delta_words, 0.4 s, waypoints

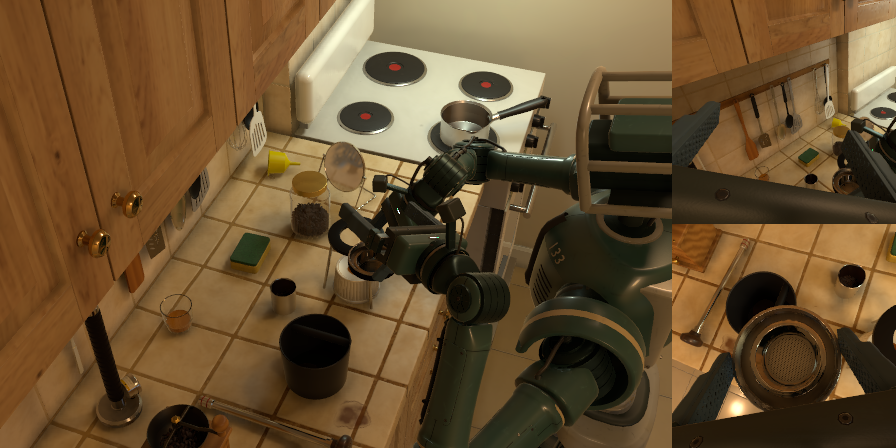R 69 1061 1083, -57 81 -11, -20 -1 98, 92. L 64 761 862, -53 7 84, 79 39 47, 110. Base. Camera 1329, 0 67 74, 100 0 0

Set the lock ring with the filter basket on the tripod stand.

R up 1 close 13 L right 1 B502497488
